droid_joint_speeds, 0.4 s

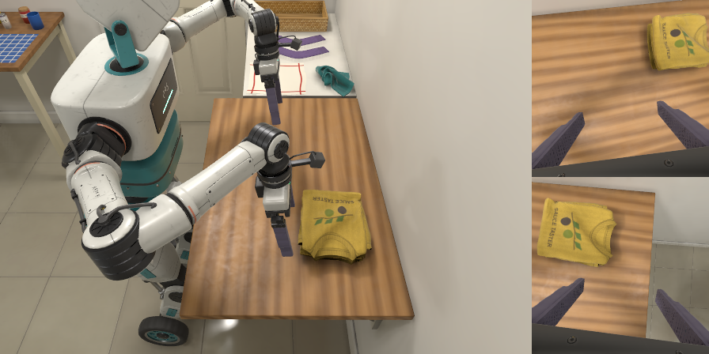R joints 118 56 -106 109 -81 86 51, 470 -271 232, 18 0 -98, -1 -100 0, 126. L joints 101 52 -83 119 98 -87 69, 423 162 231, 18 -18 -97, 0 -98 18, 128. Torso joints 359. Base. Camera 458 -787 956, -5 68 -74, 100 7 0

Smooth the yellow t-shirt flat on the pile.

done
